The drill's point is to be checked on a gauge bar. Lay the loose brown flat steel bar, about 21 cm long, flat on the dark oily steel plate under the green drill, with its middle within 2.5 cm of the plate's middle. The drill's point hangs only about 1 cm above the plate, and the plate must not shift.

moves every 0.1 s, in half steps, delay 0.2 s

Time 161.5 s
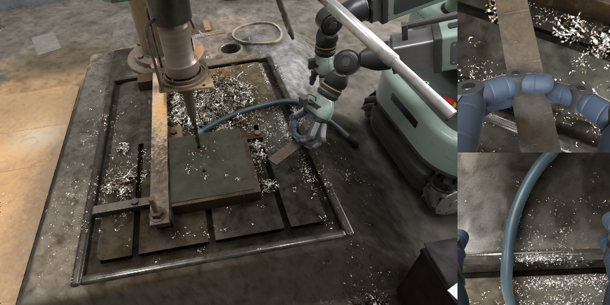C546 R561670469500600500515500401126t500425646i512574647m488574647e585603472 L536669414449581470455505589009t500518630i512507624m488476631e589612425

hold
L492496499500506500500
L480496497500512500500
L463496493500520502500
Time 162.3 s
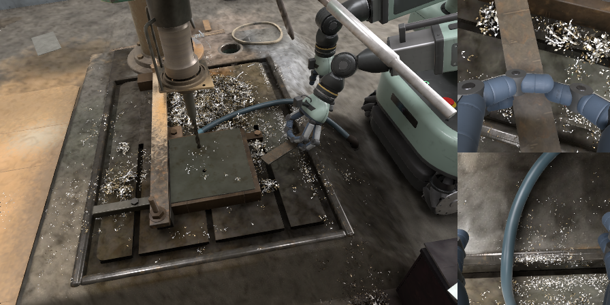C546 R561670469500600500515500401126t500425646i512574647m488574647e585603472 L529669413446581477467505594009t500518630i512507624m488476631e584612420

L408494482500550502500
L408494482500550502500
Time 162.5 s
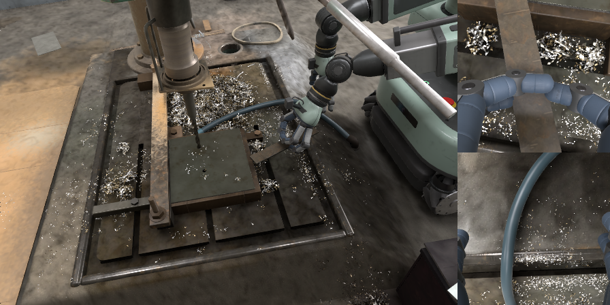C546 R561670469500600500515500401126t500425646i512574647m488574647e585603472 L524669412444581482476505597009t500518630i512507624m488476631e582612418

L403494484500548502500
L389496482498540502500
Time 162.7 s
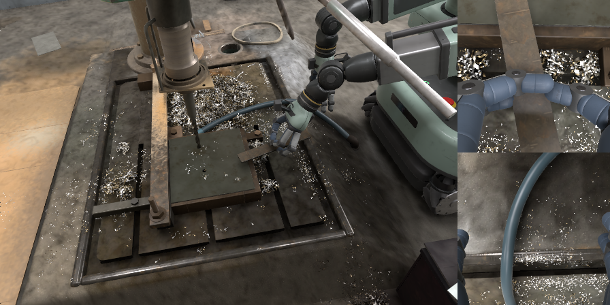C546 R561670469500600500515500401126t500425646i512574647m488574647e585603472 L517669411442581490489505599009t500518630i512507624m488476631e576612414

L374496479494530501500
L365498480494522501500
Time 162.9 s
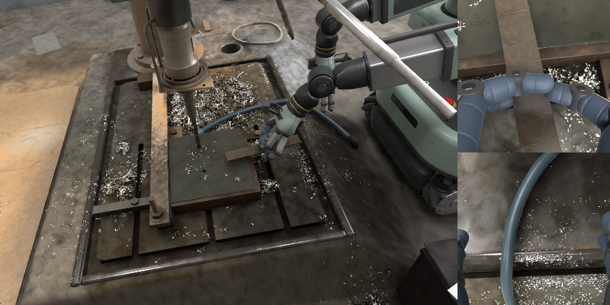C546 R561670469500600500515500401126t500425646i512574647m488574647e585603472 L509669410441581498503504600009t500518630i512508624m488476631e569613409

L365500480494518499500
L381500483494516499500
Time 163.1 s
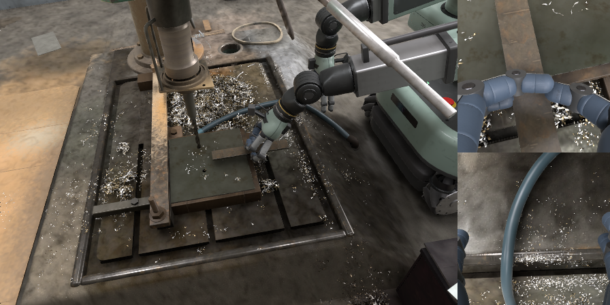C546 R561670469500600500515500401126t500425646i512574647m488574647e585603472 L496669408441581503514506599009t500518630i512508624m488476631e553613404

L401502486494512501500
L432508492494508501500
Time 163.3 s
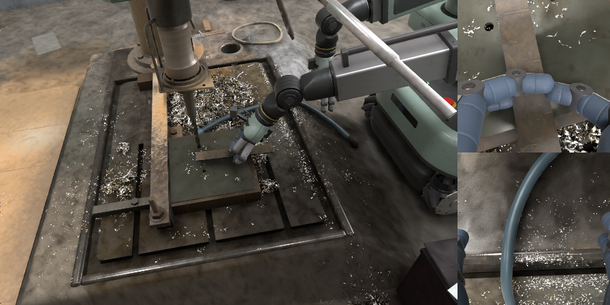C546 R561670469500600500515500401126t500425646i512574647m488574647e585603472 L488669407441581505518507598009t500518630i512508624m488476631e548614403

L458516494494506501500
L478520497494502501500
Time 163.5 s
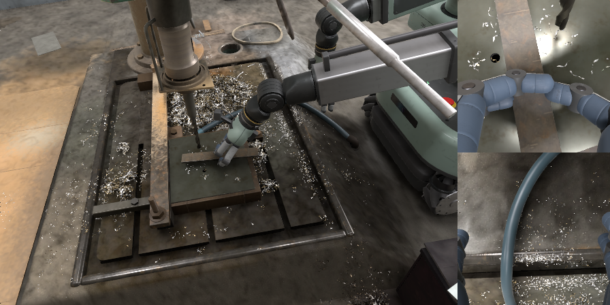C546 R561670469500600500515500401126t500425646i512574647m488574647e585603472 L479669406442581506522509597009t500518630i512508624m488476631e539614402

L490522499494502501500
Lt500482486m500523491
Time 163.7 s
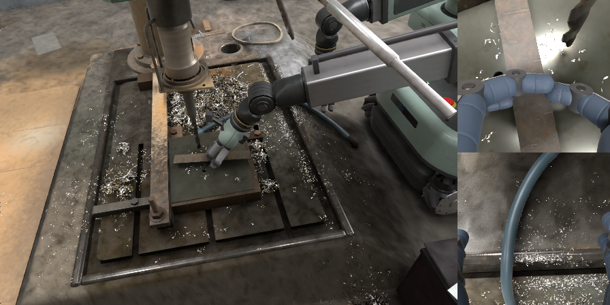C546 R561670469500600500515500401126t500425646i512574647m488574647e585603472 L474671405442581505524511597009t500518630i512508624m488476631e534615401

L500506500
hold
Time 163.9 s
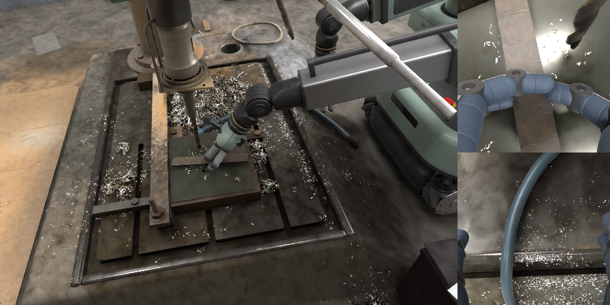C546 R561670469500600500515500401126t500425646i512574647m488574647e585603472 L473673405441581504524512596009t500518630i512508624m488476631e533617402

hold
Lt500490494i500501499m500512497
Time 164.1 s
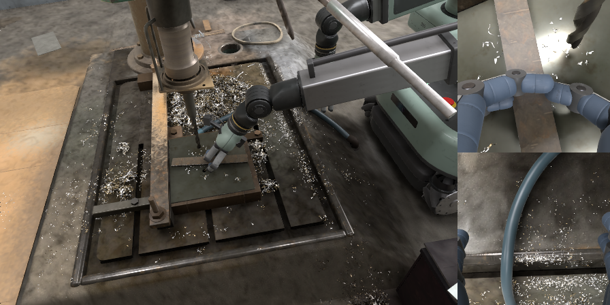C546 R561670469500600500515500401126t500425646i512574647m488574647e585603472 L473673405441581504525514596009t500518630i512508624m488476631e533618402

Lt500501500i500501500m500501500
L500502500t500502500i500498500m500498500
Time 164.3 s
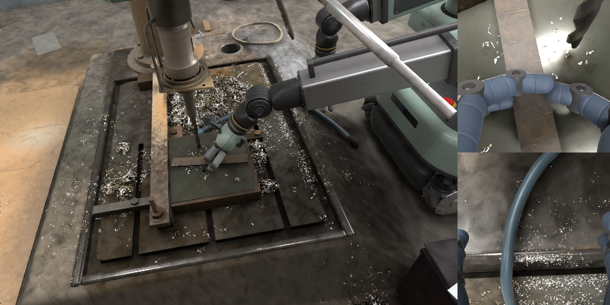C546 R561670469500600500515500401126t500425646i512574647m488574647e585603472 L473673405441581503525514596009t500518630i512508624m488476631e533618402

Lt500504499i500495500m500496500
Lt500509500i500481503m500490502
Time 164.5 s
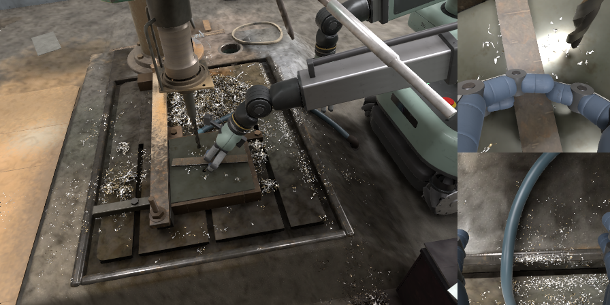C546 R561670469500600500515500401126t500425646i512574647m488574647e585603472 L473673405441581503525514596011t500519631i512508624m488476631e533618402

L502500500t500500499i500483504m500497501
L502490500t500508500i500474505m500485509
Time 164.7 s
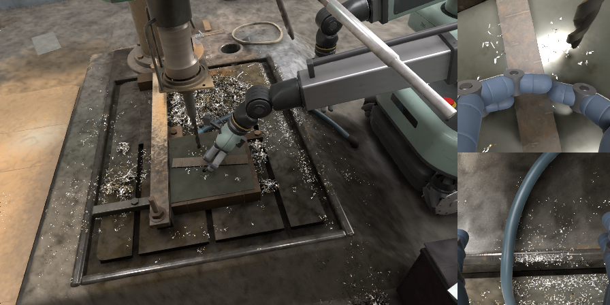C546 R561670469500600500515500401126t500425646i512574647m488574647e585603472 L473673405441581504525514596015t500522630i512504624m488474630e533618402

L502476500t500510500i500480504m500485513
L510458499t500509500i500482502m500485512
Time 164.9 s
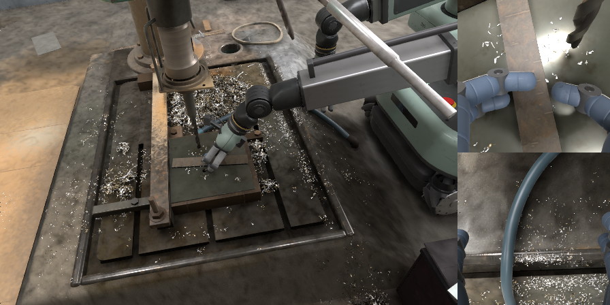C546 R561670469500600500515500401126t500425646i512574647m488574647e585603472 L473673405441581504525514596026t500524630i512491627m488471631e533618402

L522442499t500503500i500489501m500488508
L551432497502498500500m500503498
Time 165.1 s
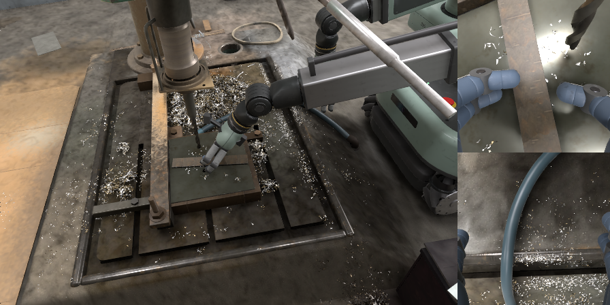C546 R561670469500600500515500401126t500425646i512574647m488574647e585603472 L473671405441581504525514596046t500531630i512478630m488458641e533617402

L577428497504498499500t500499500m500510492
L592432495506500499500m500511489
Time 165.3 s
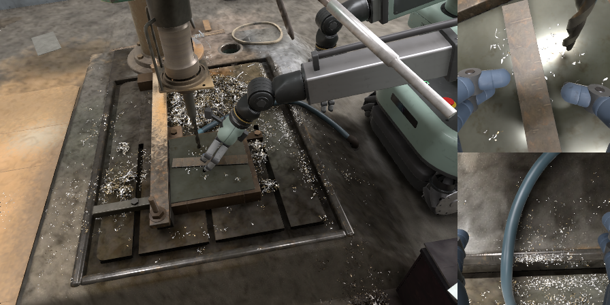C546 R561670469500600500515500401126t500425646i512574647m488574647e585603472 L475666405441581504525513596054t500533630i512471630m488452645e535613402

L589440497m500510489
L571454496504500501500
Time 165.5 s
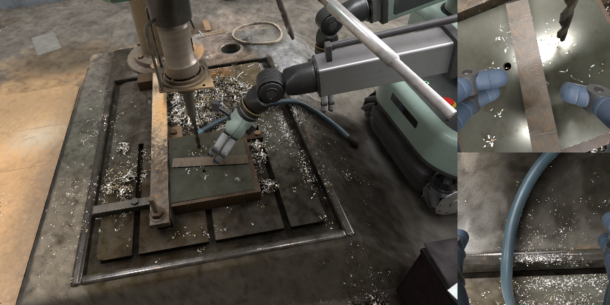C546 R561670469500600500515500401126t500425646i512574647m488574647e585603472 L482661404441581504524512596049t500532630i512470630m488461640e540608402

L551466497
L531480498
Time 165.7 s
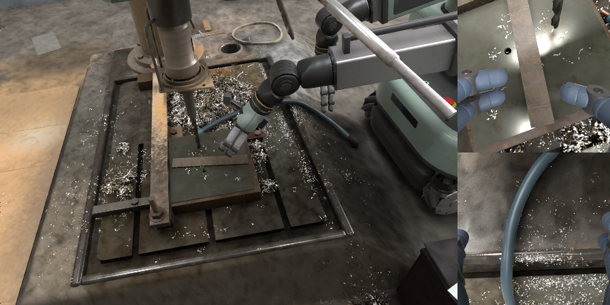C546 R561670469500600500515500401126t500425646i512574647m488574647e585603472 L490655404441581506524511596046t500532630i512470630m488468632e551602400

hold
hold
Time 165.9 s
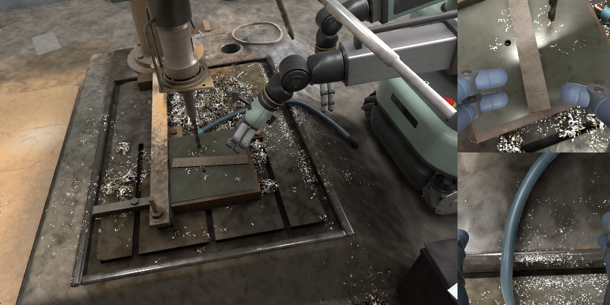C546 R561670469500600500515500401126t500425646i512574647m488574647e585603472 L493653404441581506524510597045t500532630i512470630m488469631e553601400

hold
hold
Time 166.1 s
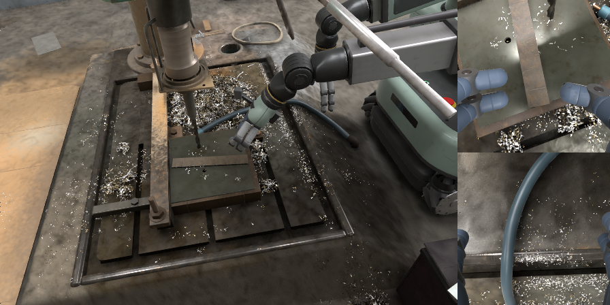C546 R561670469500600500515500401126t500425646i512574647m488574647e585603472 L494653404441581506524510597045t500532630i512470630m488469631e555600400

hold
hold
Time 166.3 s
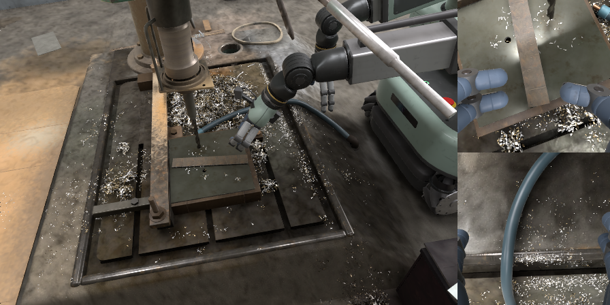C546 R561670469500600500515500401126t500425646i512574647m488574647e585603472 L494653404441581506524510597045t500532630i512470630m488469631e555600400

hold
hold
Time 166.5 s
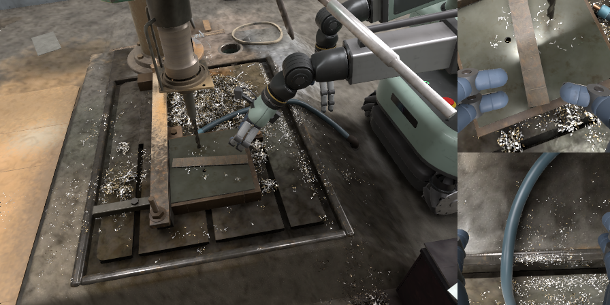C546 R561670469500600500515500401126t500425646i512574647m488574647e585603472 L494653404441581506524510597045t500532630i512470630m488469631e555600400

hold
hold
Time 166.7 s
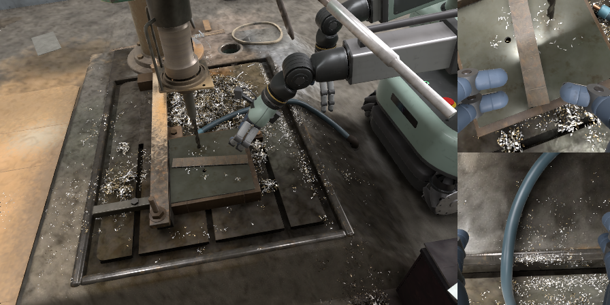C546 R561670469500600500515500401126t500425646i512574647m488574647e585603472 L494653404441581506524510597045t500532630i512470630m488469631e555600400

hold
hold
